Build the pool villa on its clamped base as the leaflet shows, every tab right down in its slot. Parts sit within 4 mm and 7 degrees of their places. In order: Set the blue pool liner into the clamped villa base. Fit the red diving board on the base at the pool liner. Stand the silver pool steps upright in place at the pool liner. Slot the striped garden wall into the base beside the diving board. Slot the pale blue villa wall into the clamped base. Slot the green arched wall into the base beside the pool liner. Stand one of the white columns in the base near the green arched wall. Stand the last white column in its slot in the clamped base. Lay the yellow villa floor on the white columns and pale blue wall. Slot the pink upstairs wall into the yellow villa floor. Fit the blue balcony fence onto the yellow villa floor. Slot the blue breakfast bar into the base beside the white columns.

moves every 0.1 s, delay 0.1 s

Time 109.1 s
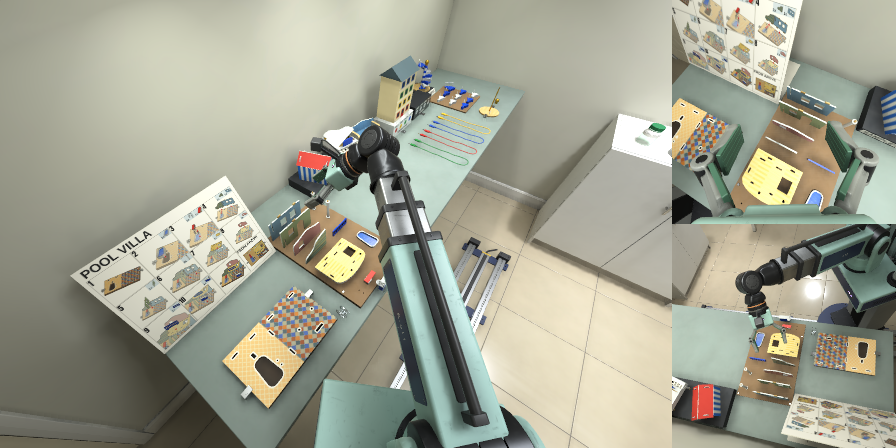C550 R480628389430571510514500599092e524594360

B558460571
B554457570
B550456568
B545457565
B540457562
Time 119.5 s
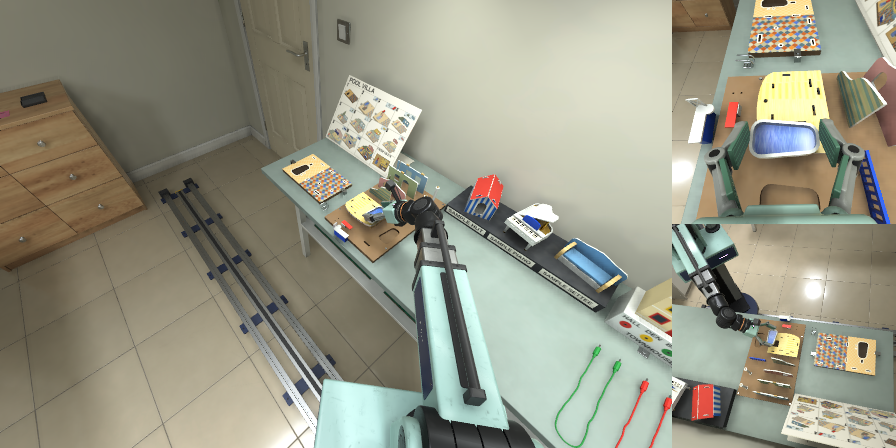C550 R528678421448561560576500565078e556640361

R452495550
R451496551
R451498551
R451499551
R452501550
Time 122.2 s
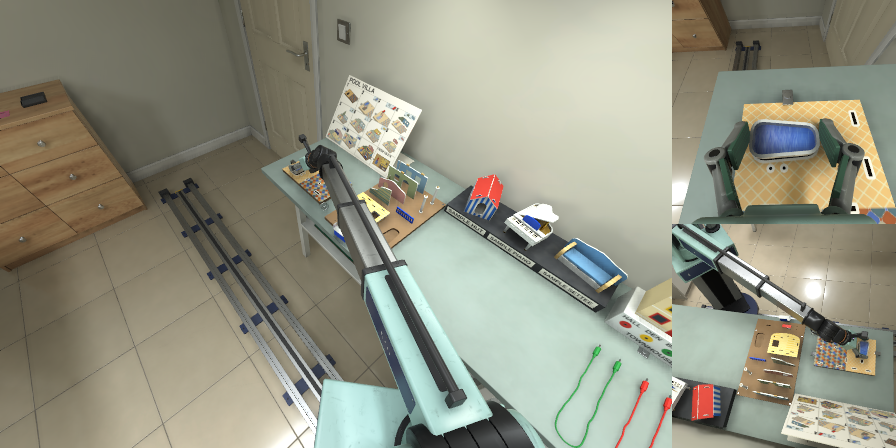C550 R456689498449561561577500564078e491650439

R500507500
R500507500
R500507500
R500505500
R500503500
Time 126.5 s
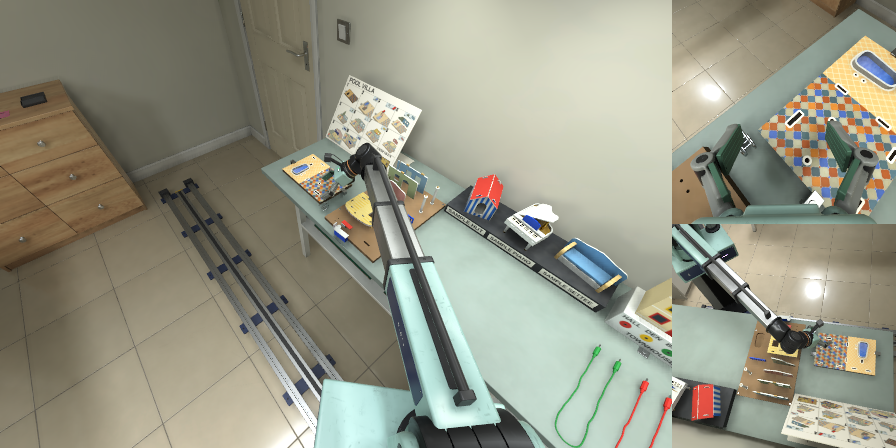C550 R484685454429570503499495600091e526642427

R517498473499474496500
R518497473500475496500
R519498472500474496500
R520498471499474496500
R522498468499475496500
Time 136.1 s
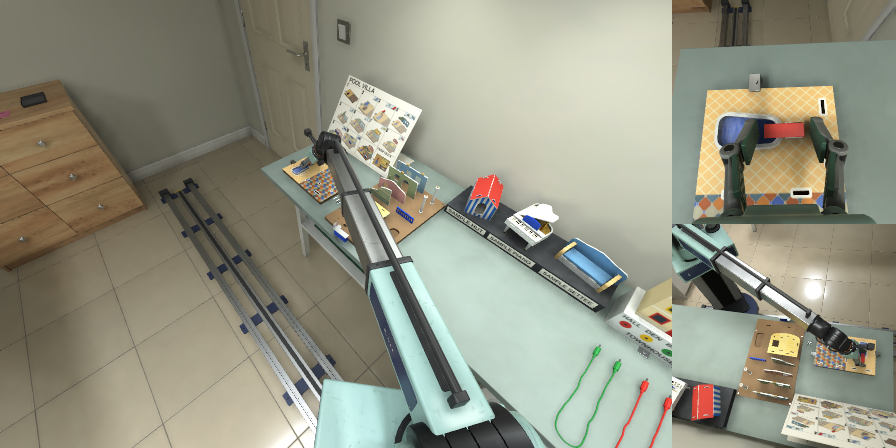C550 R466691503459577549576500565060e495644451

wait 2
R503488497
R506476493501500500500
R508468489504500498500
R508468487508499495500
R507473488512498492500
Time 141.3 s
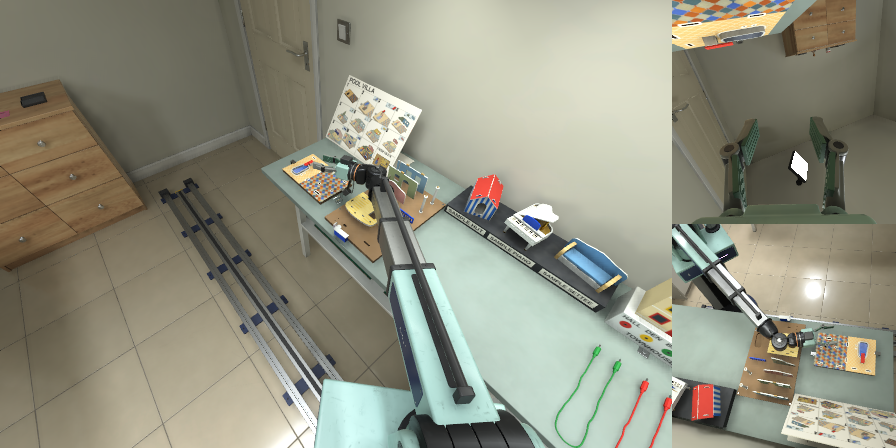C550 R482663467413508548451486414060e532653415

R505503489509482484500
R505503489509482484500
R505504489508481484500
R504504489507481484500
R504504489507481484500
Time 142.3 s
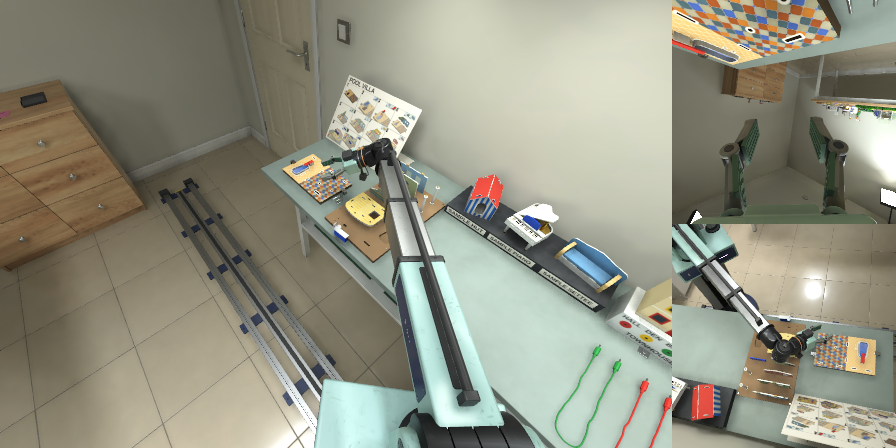C550 R485666458410544505503518402060e537639430

R505507489502479485500
R505507489501479485500
R506508488499479485500
R507509488497478485500
R507511486496479486500
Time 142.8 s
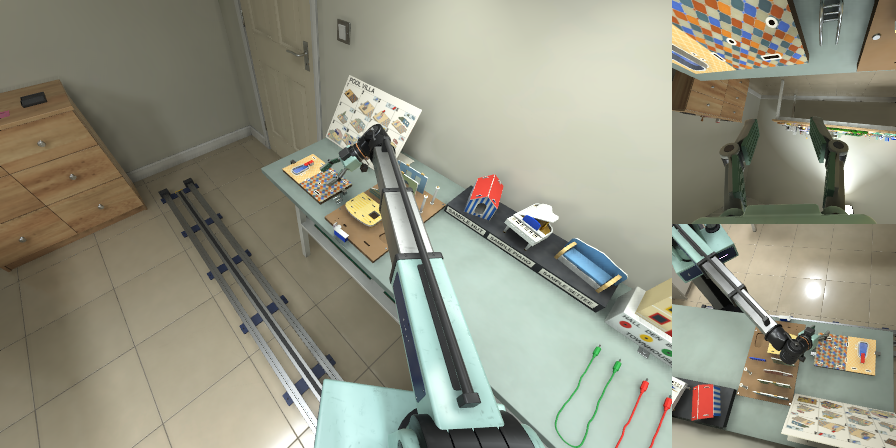C550 R487669453423561481536516408060e532632439

R506515485495481487500
R504523483494485490500
R501531482494489493500
R498533484
R495529488
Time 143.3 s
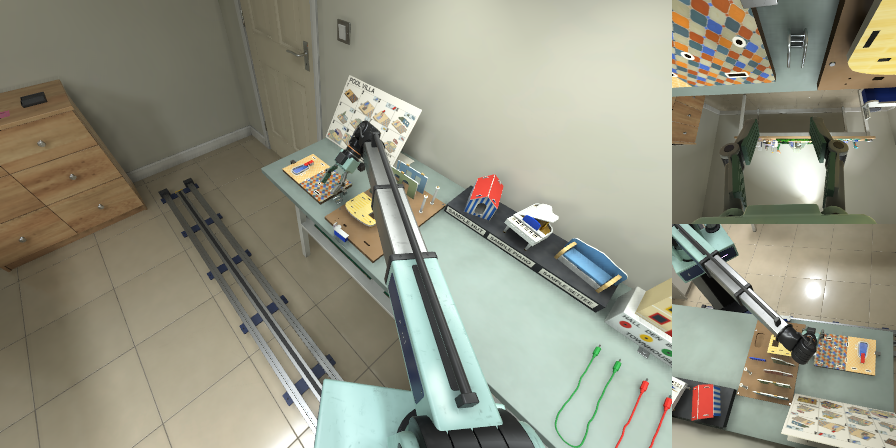C550 R489676447441571460559503419060e525634445

R495519493499499499500
R497510497
hold
hold
hold
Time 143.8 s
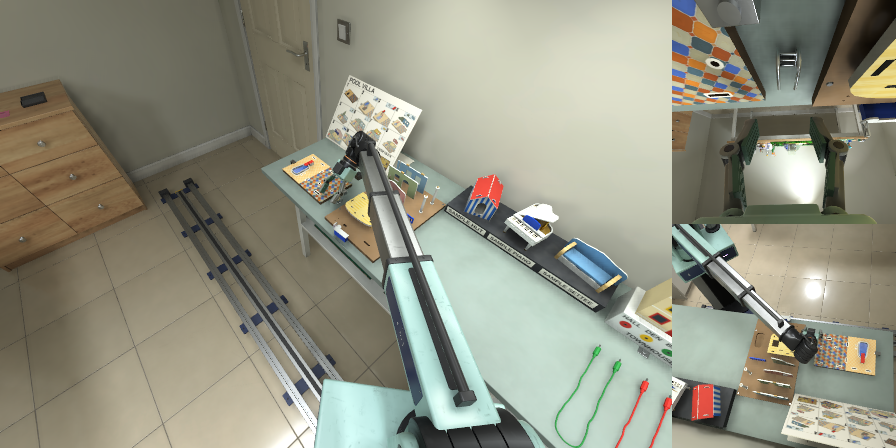C550 R488684444444571457561500421060e522641444

R505500503503501496474
R510500506506502493500
R516500510509504488500
R520500513511505486500
R525498516510504486500
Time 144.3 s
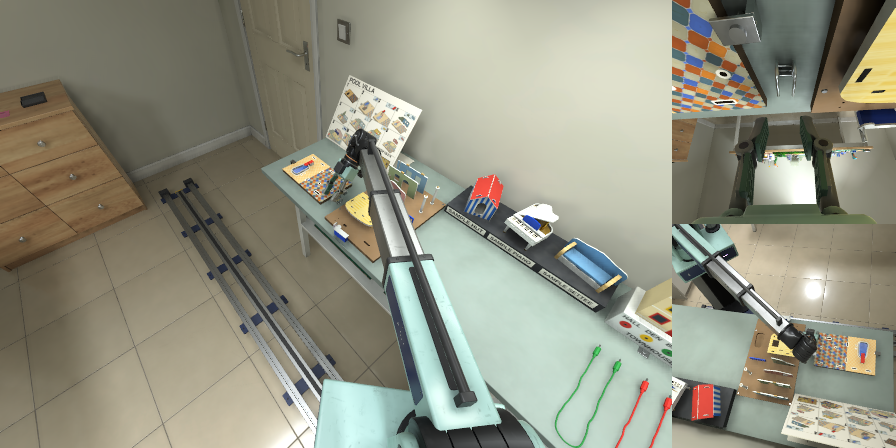C550 R491684446449578463559500419034e522639443

R528497517508503489500
R524502515505502493500
R517507510
R509508505
hold
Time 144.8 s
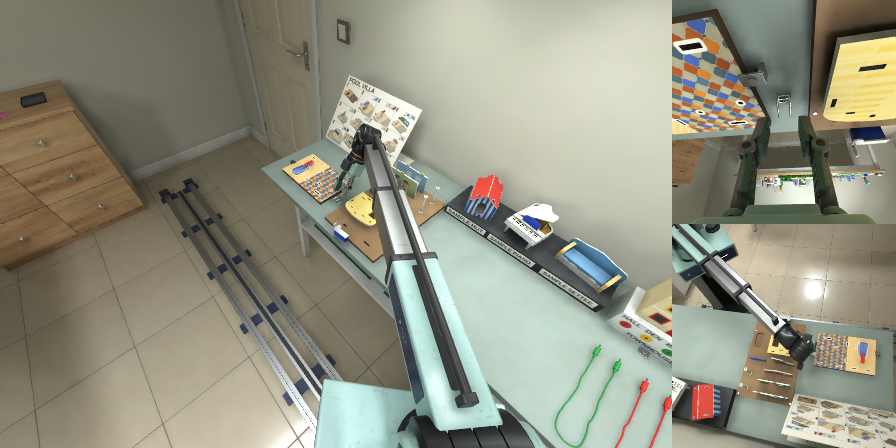C550 R500685452458586472556500417034e526634443

hold
hold
hold
R498507499500499500500
R497514498500498500500
R496518498
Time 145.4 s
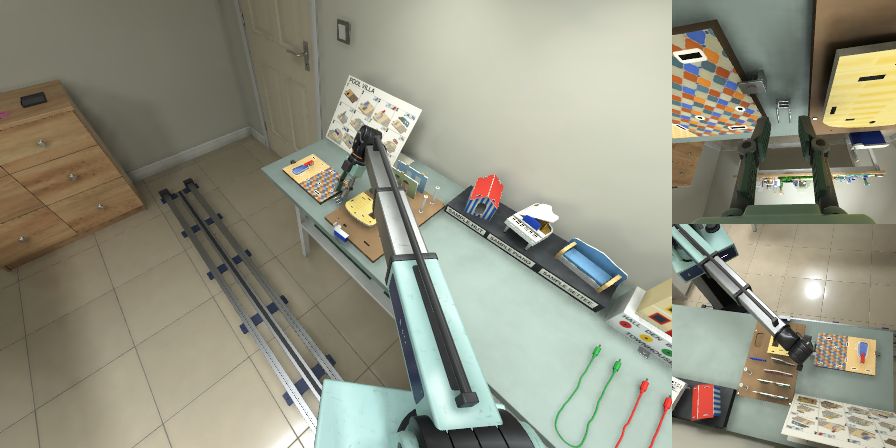C550 R501687452458586472556500417034e526635443

R496517498
R497512498
hold
hold
hold
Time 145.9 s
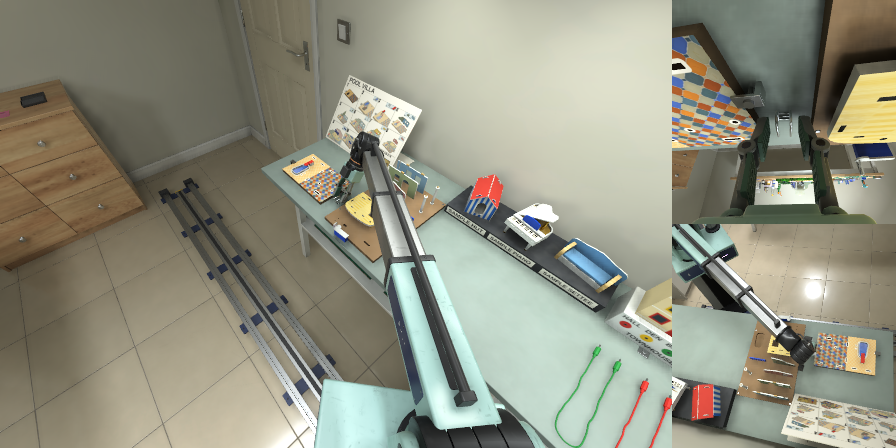C550 R499692451459586472557500418034e525640442

R500500500
hold
R500500500500500500466
hold
hold
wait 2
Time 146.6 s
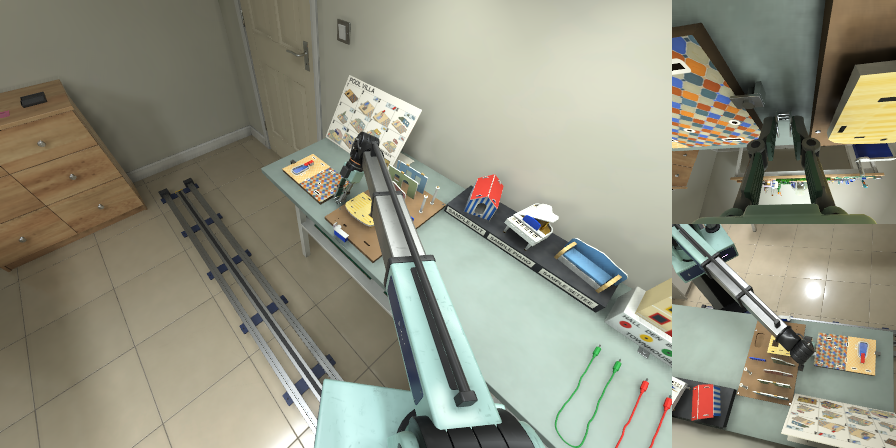C550 R499692451459586472557500418018e525640442

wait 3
R500492501
R498484502501500500500
R492480507503498501500
R485481513506495502500
R482486516511492504500
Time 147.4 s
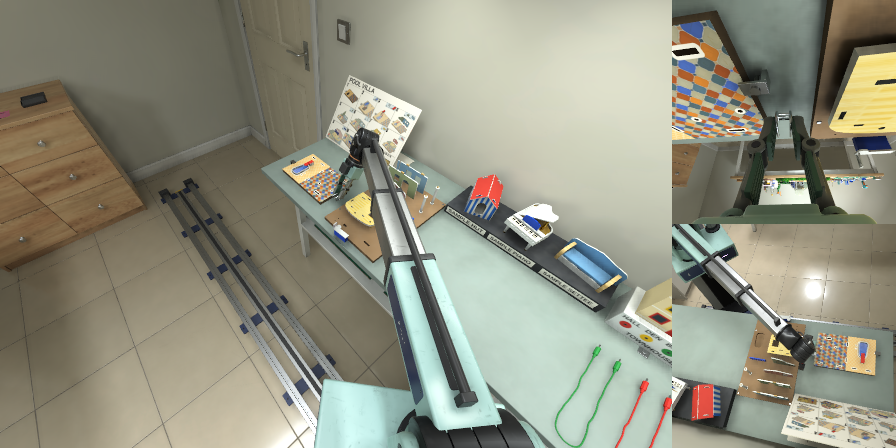C550 R498688452459587473558502419018e524637443

R482490517515490506500
R484494514518488508500
R486496513520488508500
R488497512521487508500
R489497511521487507500
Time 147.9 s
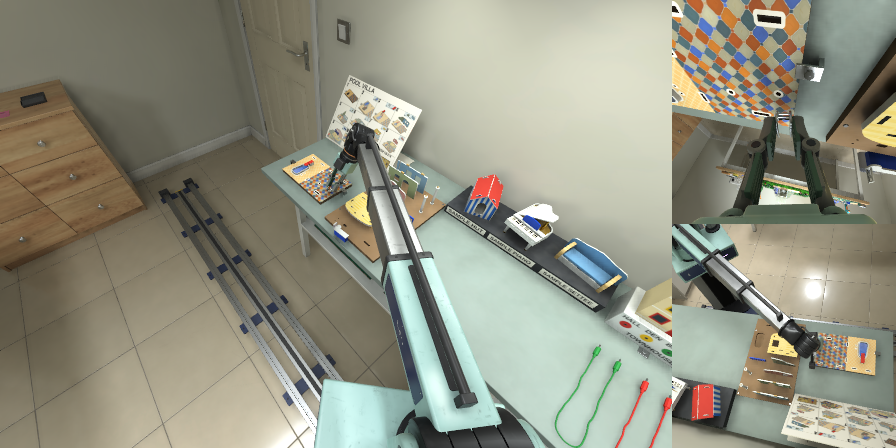C550 R491684458454588486568525431018e520633442

R489497511521487506500
R489498510521487506500
R489498510522487505500
R489498510522487504500
R489498511523488503500
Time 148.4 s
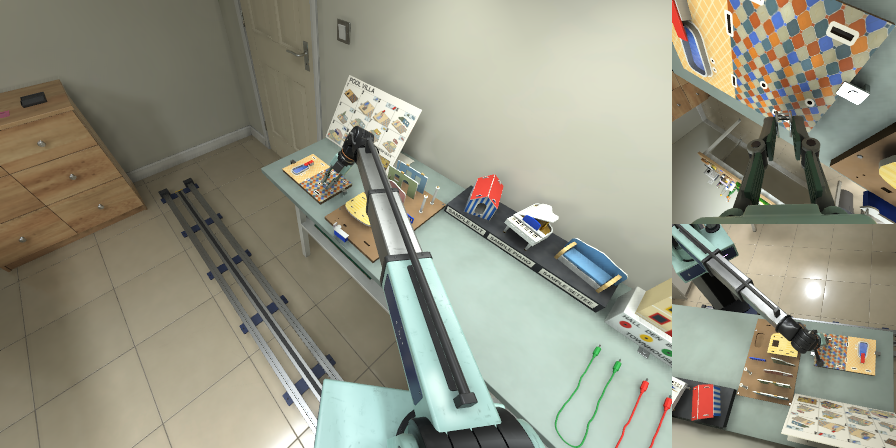C550 R487683463448585503576548456018e520633437

R489498511523488503500
R489498511523488502500
R489498510523488501500
R489498510523488500500
R489498511523489499500
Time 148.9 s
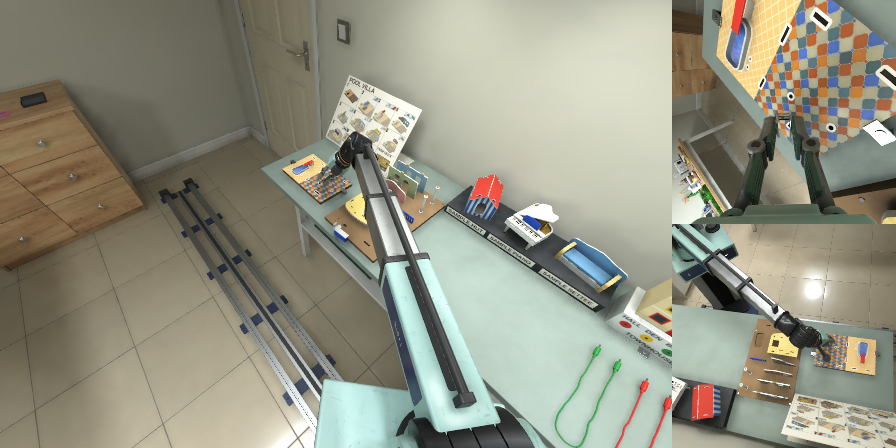C550 R482682467443580520580559488018e518635432

R489498511523489499500
R489498511523489498500
R489498511523490497500
R489498511523490496500
R489498511523491495500
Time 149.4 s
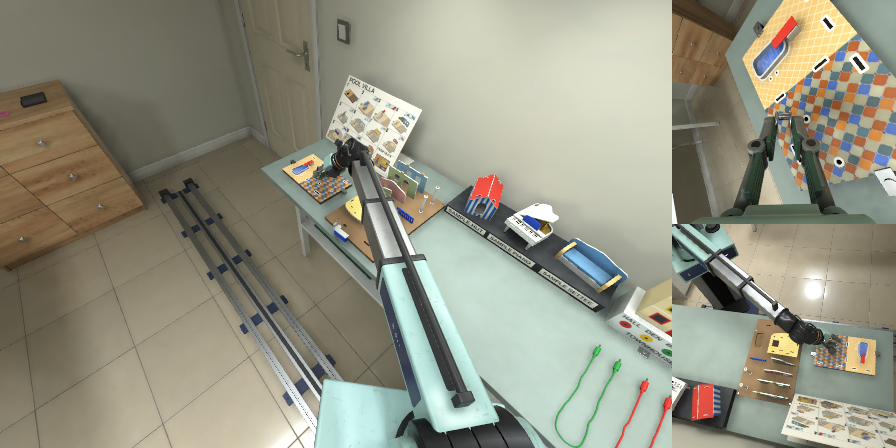C550 R478682472441573536581556519018e515638427

R488499511523491495500
R488499511523491494500
R488499512524492493500
R489498512524492492500
R489498512523493491500
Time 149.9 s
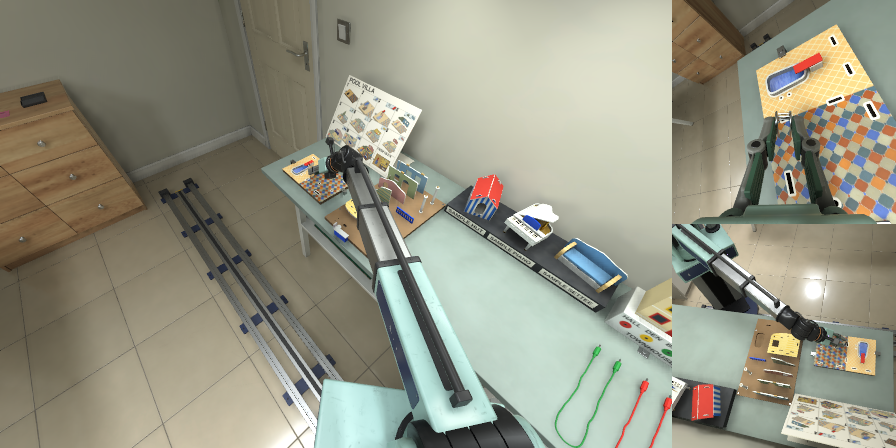C550 R473681476441563551580538546018e511642424

R488498512523493491500
R486499512522494490500
R484500514521494490500
R483501516518495490500
R480505519513496493500
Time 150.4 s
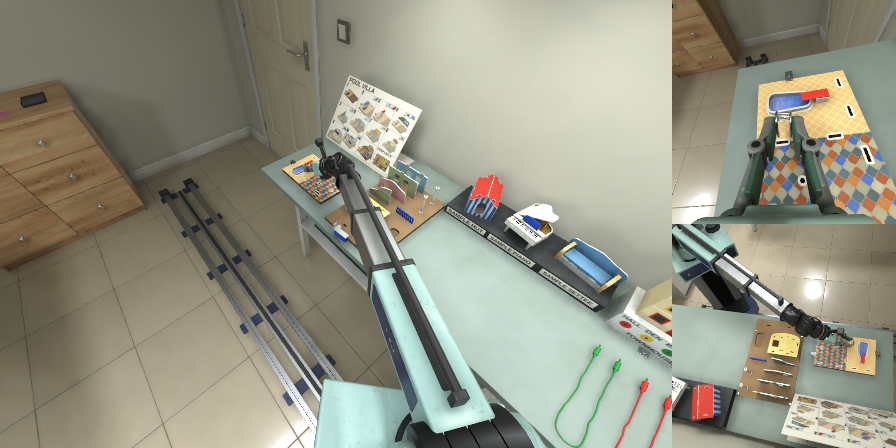C550 R468681482444553563579510561018e505646421

R478509520508497495500
R483515515
R490518509
R496515503
hold
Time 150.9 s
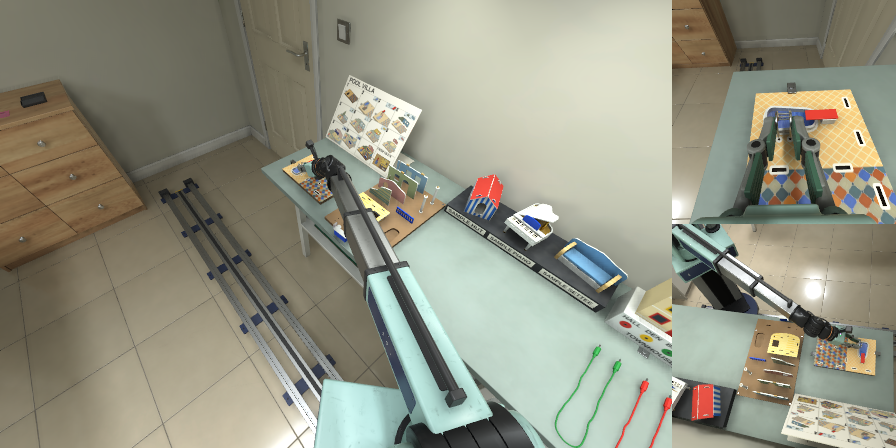C550 R461685488445550566577500564018e498652426

hold
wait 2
R500500501499499499500
R501501501497499498500
R501503501
R500505500498500498500
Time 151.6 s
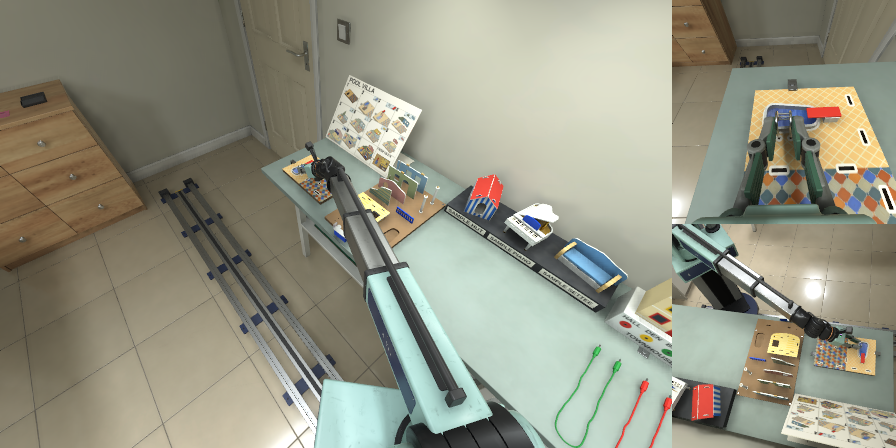C550 R461687488445551566576500564018e498653427

R500506500
R499507500
R500508500
R500510500
hold
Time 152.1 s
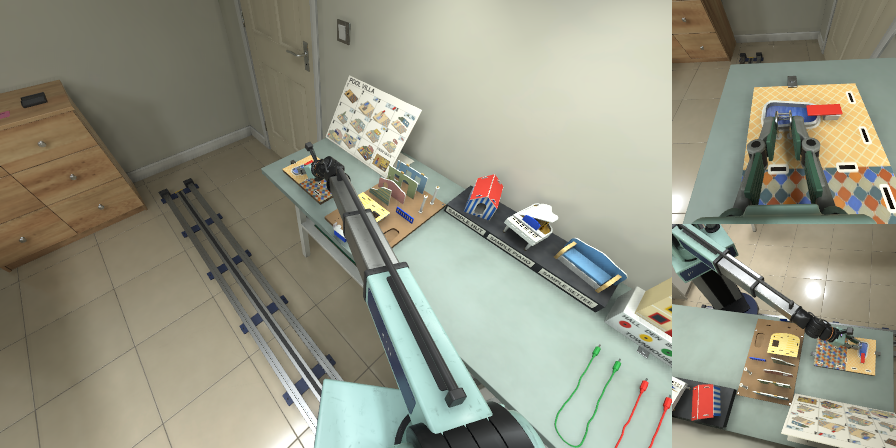C550 R461688488445553565577500564018e498654428

hold
hold
R499506500
R499502500
R499498500
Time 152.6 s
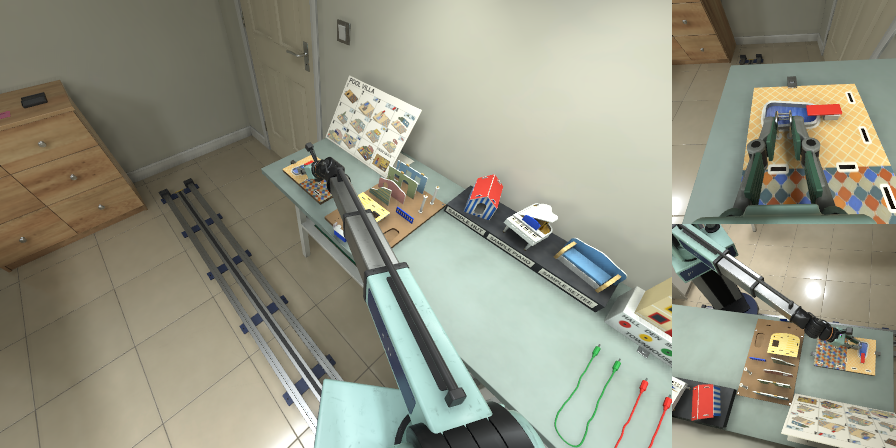C550 R461688489445552565577500564018e498654428

R500496500
R500495500
hold
hold
hold
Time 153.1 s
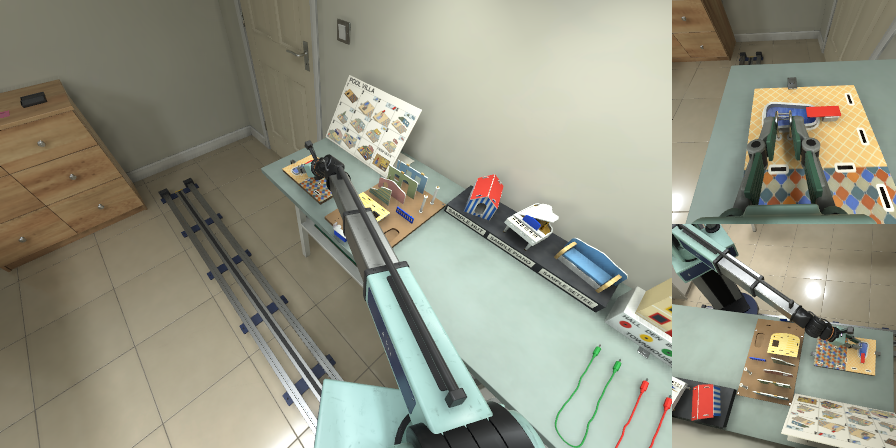C550 R461687488446554565576500565018e498652427

R500500500501500501500
R501502499503500502500
R501504499
R500505499
R500506500
R500507500500500501500
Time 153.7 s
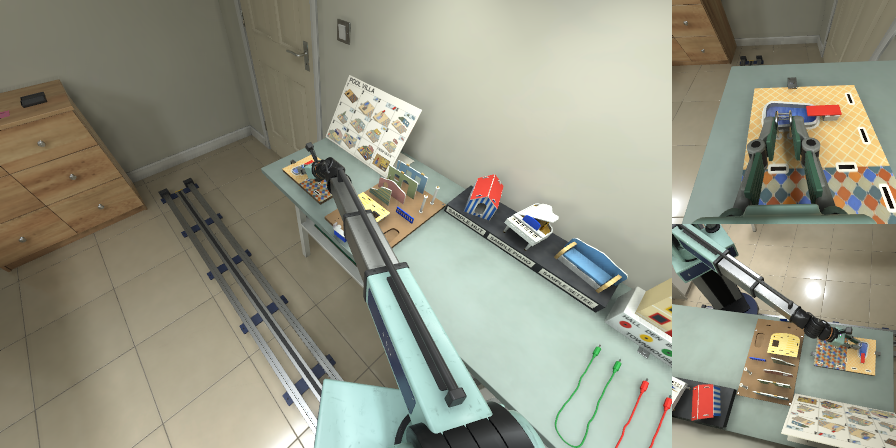C550 R461688488445551566576499564018e498654426

R500508500
R500510500
hold
hold
hold
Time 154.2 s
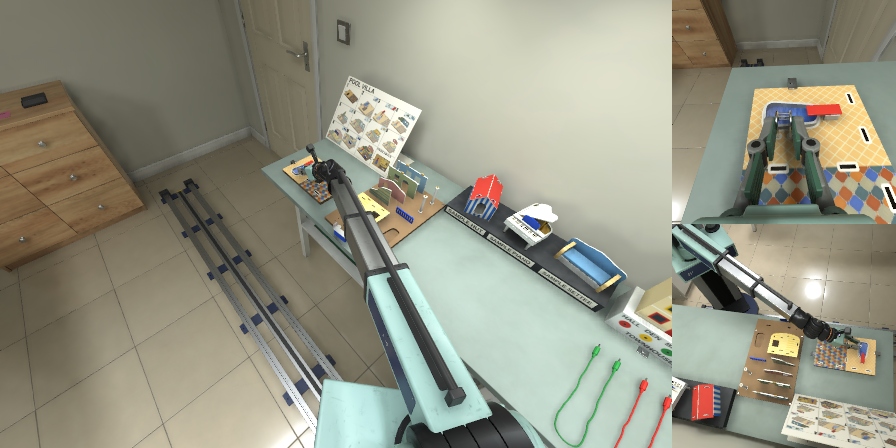C550 R461688488444549567577500564018e498656427

R499506501
R499502501
R499498501
R499495501
R500494500
R500495500
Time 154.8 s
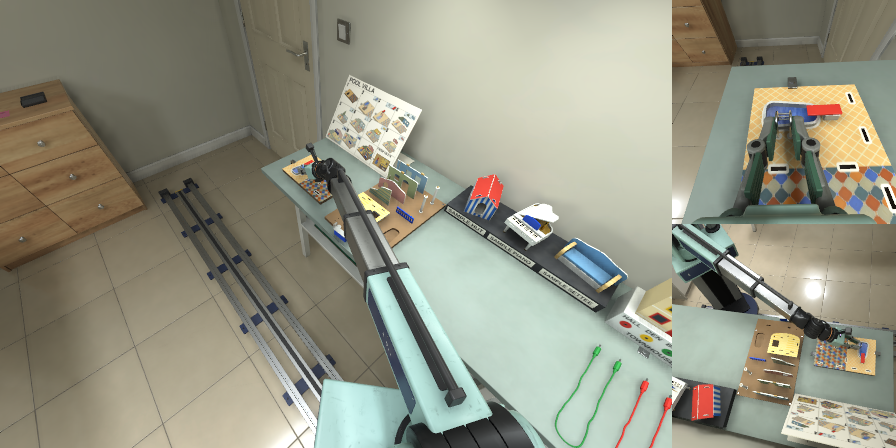C550 R461688488444550566576500564018e498655426

hold
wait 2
R500501500
R499502500
R499504500
R499505500
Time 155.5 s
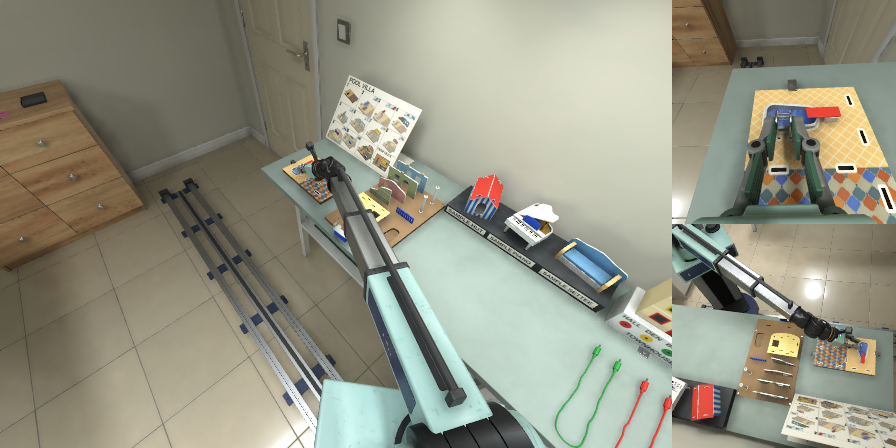C550 R461687488444551566576500564018e498654426

R500507500
R500507500
R500508500
R500508500
hold
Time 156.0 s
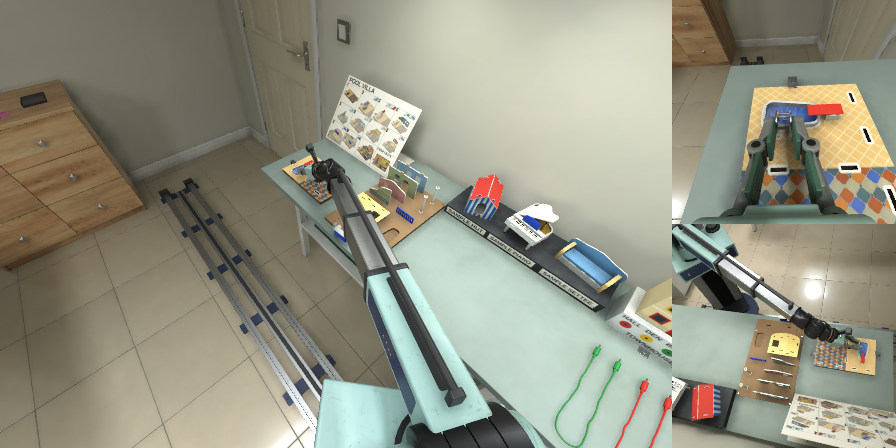C550 R461689488444550566576500564018e498656427

hold
hold
hold
R500500500500500499515
hold
R500500500
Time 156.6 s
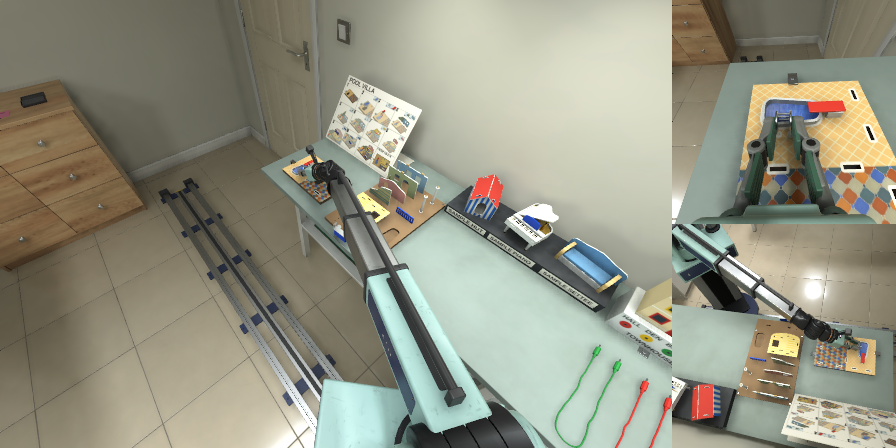C550 R461691488444551566576500564019e498657427

hold
hold
hold
R508495492
R517489484
R532485477
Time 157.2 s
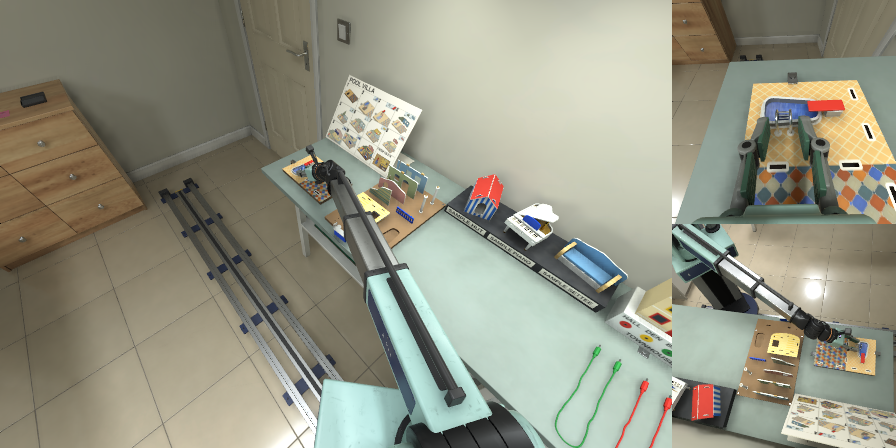C550 R462690487445551566576499564033e498657426

R545484474
R556484473499500500500
R562483472
R565482471
R566483470499500499500
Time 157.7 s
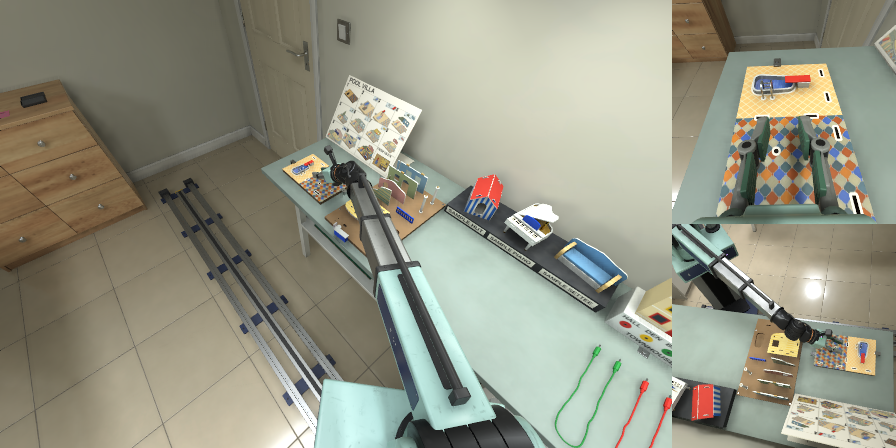C550 R482683476445551566577500564033e514651416

R566483470
R565484470499500499500
R565484471499500499500
R566484471
R566484471499500499500
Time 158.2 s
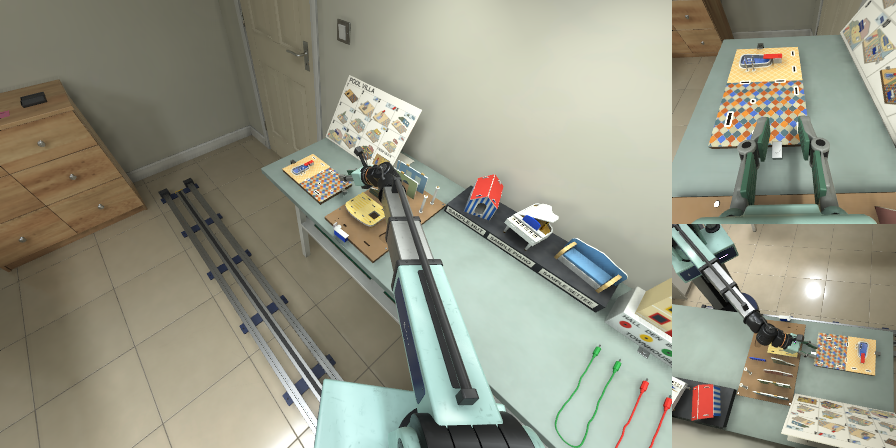C550 R509676464445553565576500564033e538644403

R566486470
R561490472
R555495475
R541502482
R527508488
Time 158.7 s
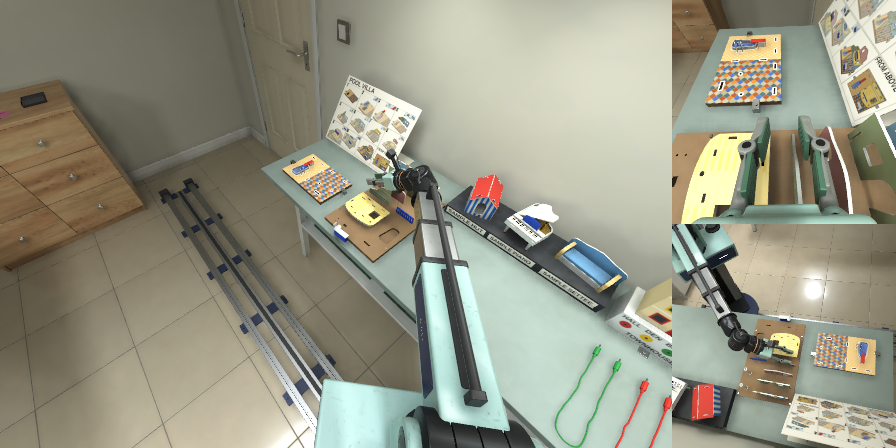C550 R534672453446553565576500564033e559639392

R514508494
hold
hold
hold
hold
R500508500499500500490
